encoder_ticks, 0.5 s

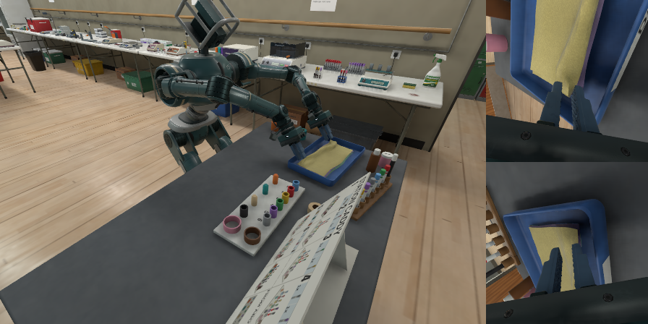R joints 100 0 -120 81 -119 59 7, 583 43 783, 64 1 -77, -77 0 -64, 15. L joints 78 58 -90 101 48 -56 -33, 587 294 785, 64 2 -77, -77 1 -64, 15. Torso joints 256. Base. Camera 995 -794 1333, -56 62 -55, 74 67 1
3189,2050,680,2968,696,2714,2127,15,2938,2709,1018,3202,2595,1415,1673,15,256,0,0,2048

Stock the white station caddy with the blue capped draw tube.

3222,2064,698,3014,711,2741,2135,21,2960,2734,1032,3249,2614,1380,1670,21,256,0,0,2048
